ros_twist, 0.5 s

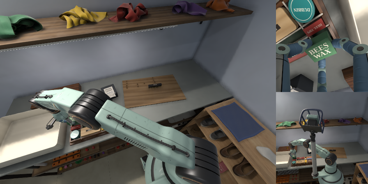R 429 537 113, 0 1 -100, 87 49 1, 46, tips 0 -31 146, 27 15 146, -27 15 146. Base. Head -18 53. Camera 38 186 765, 57 -19 -80, -32 -95 0

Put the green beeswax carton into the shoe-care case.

twist: {linear: {x: 0.008, y: 0.004, z: -0.047}, angular: {x: -0.02, y: 0.01, z: 0.00}}
gripper: {position: 0.031}
thumb: {thumb_x: 0.000, thumb_y: 0.000, thumb_z: 0.000}
index: {index_x: 0.000, index_y: 0.000, index_z: 0.000}
middle: {middle_x: 0.000, middle_y: 0.000, middle_z: 0.000}
cmd_vel: {linear: {x: 0.000, y: 0.000}, angular: {z: 0.000}}
head: {pan: 0.00, tilt: 0.00}
